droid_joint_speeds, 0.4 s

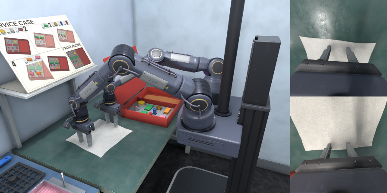R joints -25 88 31 44 -52 72 -26, 529 180 25, 0 0 -100, 99 -13 0, 49. L joints 19 53 -2 73 -23 50 77, 551 378 22, -1 0 -100, 99 -13 -1, 50. Torso joints 485. Base. Camera -101 1014 657, 41 -81 -42, -90 -44 -3

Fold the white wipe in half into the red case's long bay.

[0.01, 0.00, 0.00, 0.01, 0.00, -0.01, 0.00, 0.56, 0.00, 0.01, 0.00, 0.00, 0.00, -0.01, 0.00, 0.54, 0.000, 0.000, 0.000, 0.000]
